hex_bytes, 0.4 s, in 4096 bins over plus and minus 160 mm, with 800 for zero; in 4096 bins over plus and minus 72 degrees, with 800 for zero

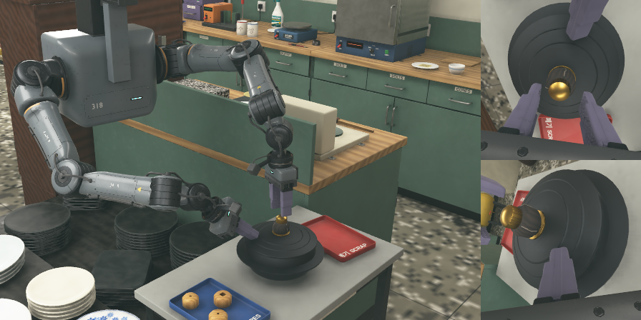R 42 796 1385, 74 64 22, -23 54 -81, 0. L 120 729 1414, 5 100 -7, -40 8 91, 50. Base. Camera 921, 1 39 92, 100 -1 0

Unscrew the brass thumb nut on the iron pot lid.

7EA80D8137FC7FE7F6FFF8057EF90778F81380377D800800800
